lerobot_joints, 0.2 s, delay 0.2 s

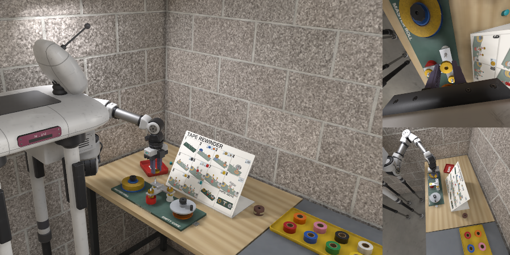R joints -64 111 89 128 73 77 -152, 616 -12 143, 1 -1 -100, 100 1 1, 28. Torso joints 643. Base. Camera -472 -1221 996, 69 63 -36, 68 -73 3
{"j1.pos": -64.1, "j2.pos": 111.4, "j3.pos": 89.5, "j4.pos": 127.9, "j5.pos": 72.7, "j6.pos": 76.9, "j7.pos": -152.4, "grip.pos": 26, "t1.pos": 642.6, "forward.pos": 0.0, "left.pos": 0.0, "turn_left.pos": 0.0}

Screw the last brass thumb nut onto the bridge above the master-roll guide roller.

{"j1.pos": -64.1, "j2.pos": 111.0, "j3.pos": 90.4, "j4.pos": 128.1, "j5.pos": 73.6, "j6.pos": 76.4, "j7.pos": -152.4, "grip.pos": 0, "t1.pos": 642.6, "forward.pos": -0.3, "left.pos": -0.1, "turn_left.pos": 0.0}
